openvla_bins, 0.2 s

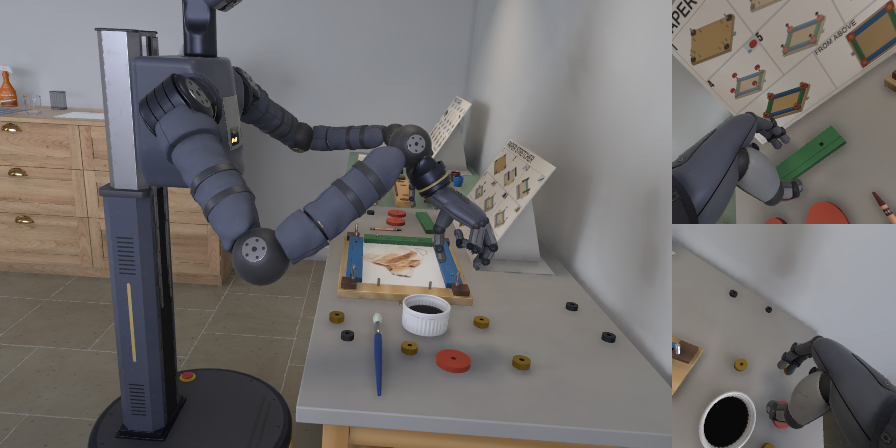R 222 61 974, -4 95 31, 97 11 -21, 46, tips 15 17 124, 24 78 126, 6 78 125, -10 40 66, -21 39 60. L 267 -60 1632, -5 95 30, -100 -6 3, 52, tips 15 -14 124, 24 -80 125, 6 -80 125, -10 -40 66, -21 -39 59. Base. Camera 501, 4 -95 -31

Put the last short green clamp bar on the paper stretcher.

128 128 128 128 128 128 122 128 128 128 128 128 128 128 128 128 128 128 128 128 128 128 135 138 136 128 117 124 138 128 128 128 128 128 128 128 128 128 128 128 128 128 128 128 128 128 128
